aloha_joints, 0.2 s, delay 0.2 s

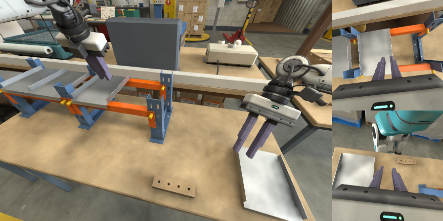R joints 99 72 -101 105 -52 95 -122, 318 -275 165, -42 42 -80, 46 86 21, 32. L joints 114 28 -101 71 -82 80 24, 636 175 284, 35 -5 -93, -30 -95 -7, 18. Torso joints 327. Base. Head -7 43. Camera 152 -11 521, 73 -9 -68, -12 -99 0
[1.987, 0.492, -1.771, 1.232, -1.430, 1.391, 0.413, 0.14, 1.735, 1.252, -1.761, 1.835, -0.907, 1.659, -2.126, 0.25, 0.327, 0.000, 0.000, 0.000, -0.124, 0.752]

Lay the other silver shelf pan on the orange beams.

[2.108, 0.849, -1.759, 1.641, -1.436, 1.462, 0.470, 0.14, 1.594, 1.071, -1.871, 1.545, -1.023, 1.722, -2.310, 0.25, 0.326, 0.000, 0.000, 0.000, -0.123, 0.752]
